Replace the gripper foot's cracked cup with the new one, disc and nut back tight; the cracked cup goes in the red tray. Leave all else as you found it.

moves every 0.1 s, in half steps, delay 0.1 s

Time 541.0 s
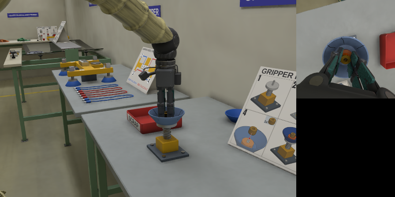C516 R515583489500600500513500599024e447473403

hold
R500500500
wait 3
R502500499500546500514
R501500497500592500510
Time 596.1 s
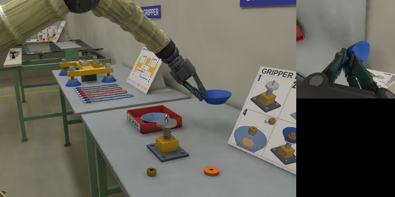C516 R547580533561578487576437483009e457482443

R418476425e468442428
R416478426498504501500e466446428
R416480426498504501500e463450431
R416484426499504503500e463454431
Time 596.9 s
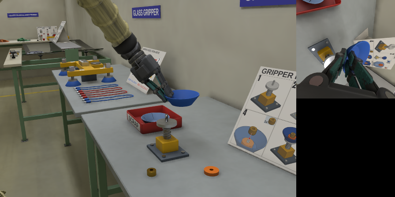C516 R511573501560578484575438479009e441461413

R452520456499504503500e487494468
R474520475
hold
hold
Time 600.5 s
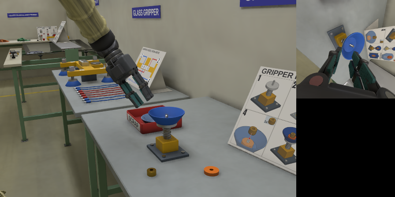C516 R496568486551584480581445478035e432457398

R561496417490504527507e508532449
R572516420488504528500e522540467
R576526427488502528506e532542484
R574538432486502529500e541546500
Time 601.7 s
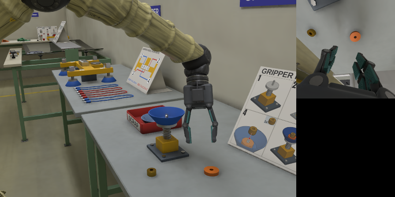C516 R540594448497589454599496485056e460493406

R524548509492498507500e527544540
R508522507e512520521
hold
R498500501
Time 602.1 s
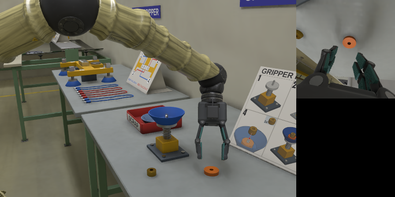C516 R545603449493587451599501486056e463499411

hold
hold
R500524500
R500546500
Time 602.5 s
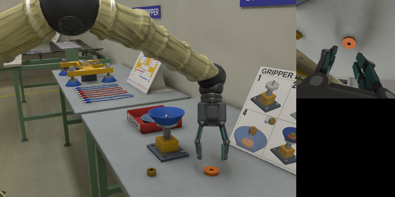C516 R545603449493587451599500486056e464500412

R501548502
R501530502
R498512501
hold
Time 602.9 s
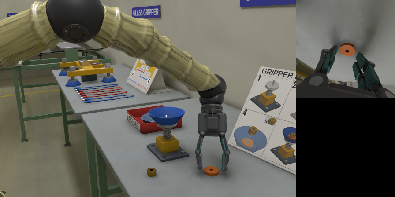C516 R545612449493587450599500486056e465503413

hold
R500500500500500500482
R500500500
hold
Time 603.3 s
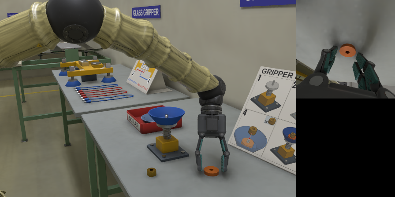C516 R545612449493587451599500486050e465503413

hold
hold
R500500500500500500494
hold
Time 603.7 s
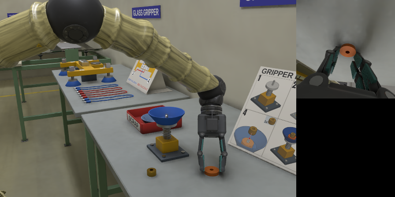C516 R545612449493587451599500486042e465503413

hold
hold
R498500501
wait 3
R498476501500496500500e494490490
R498448504500490500500e487472485
R491418512500482500500e478450485
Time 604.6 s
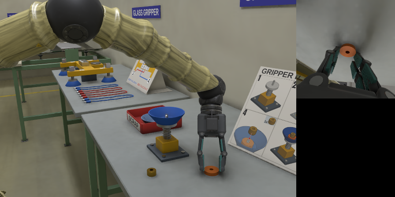C516 R545609449494587450599500489042e464501411

R484404521500474500500e470436485
R477402532500468500500e467432487
R469408538500466500500e466434489
R466414545498466501500e466440492
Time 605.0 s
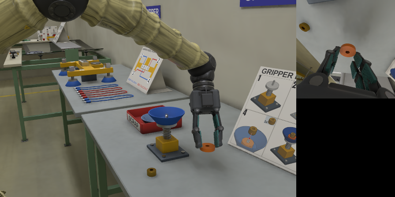C516 R541589454505587451600499509042e457486408

R462420550498466501500e467446494
R459428553500464500500e467448494
R457434557500464500500e468452496
R452440562500464500500e471456498
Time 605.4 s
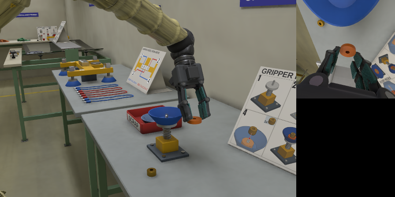C516 R533573465518587453593499536042e450475407

R448448566501466502500e474462503
R446466570501468502500e480470509
R447492569500470500500e489482513
R459528553500474500500e503500514
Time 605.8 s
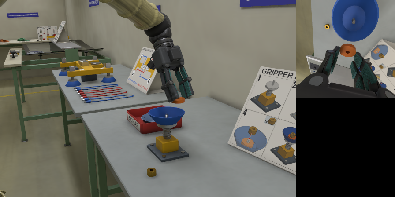C516 R522564480529587460582499558042e445468409

R472554536500478500500e513514511
R488562519501484502500e517520506
R497550506501492502500e515520503
R500526500
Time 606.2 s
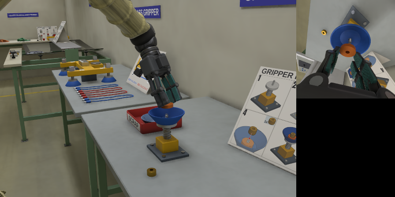C516 R517574486534587464572500569042e448471411

R498510501
R498500501
hold
hold
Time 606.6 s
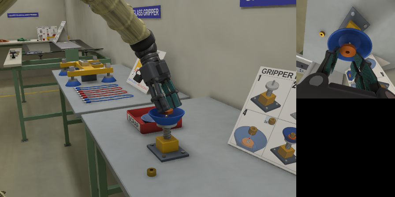C516 R516576487535587464572500569042e448472411

R499502503
R499506503
R499508503
R499510503
R498510501
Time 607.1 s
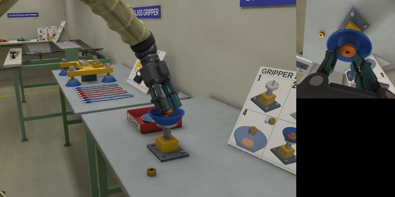C516 R516578487534587464572500569042e449472412

R500510500
R500510500
R500510500
R500510500
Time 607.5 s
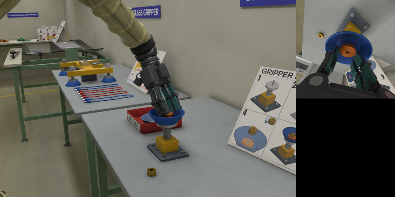C516 R516580487534587464572500569042e450473412

R500510500
R498510501
R498510501
hold
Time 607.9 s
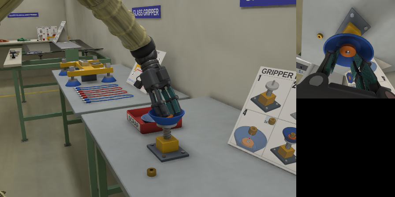C516 R516582487534587464572500569042e450474413

hold
hold
R500500500500500500515
R500500500500500500504
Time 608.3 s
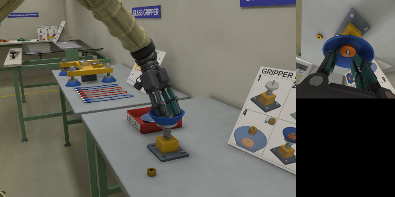C516 R516583487534587464572500569043e450474413

R500490500e499500494
R498468501e492492491
R492448502501496502500e483480482
R481434504505494504500e474474471
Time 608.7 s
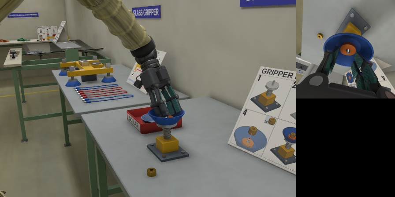C516 R516579487534587464572500569047e449472411

R466430497508490507500e468474452
R454436480510488510500e465480430
R447458459510486513497e465492410
R446490438511484515507e467512394
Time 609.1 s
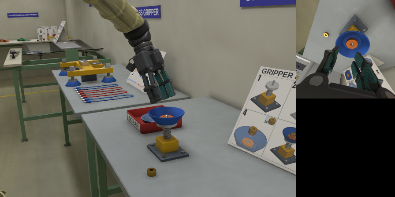C516 R508565485532591473566499575047e441468396

R454524427513484518500e474532386
R464548424514482520500e479548387
R473564428514480520500e485562398
R482574432512480521500e491570408
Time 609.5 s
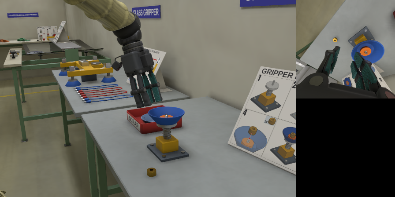C516 R499571470523596485556499583044e436477373

R490582439512482521503e498572423
R498586444509482520500e502570439
R504590454508482518495e506568455
R513590463507484517500e513566470
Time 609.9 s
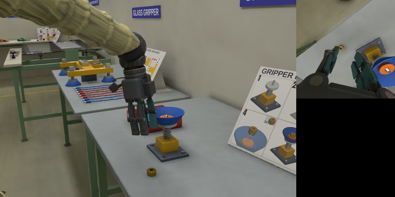C516 R497586458512599494545500589047e436489361

R516580472506486515500
R515564482504490511500
R511538491
R504514500501498502500
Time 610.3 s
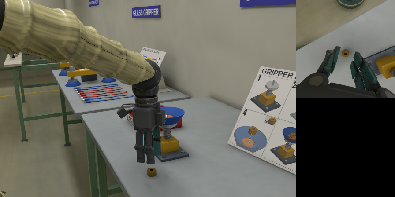C516 R500605451500600500535500594042e440501358

hold
hold
hold
R500500500
R500502500
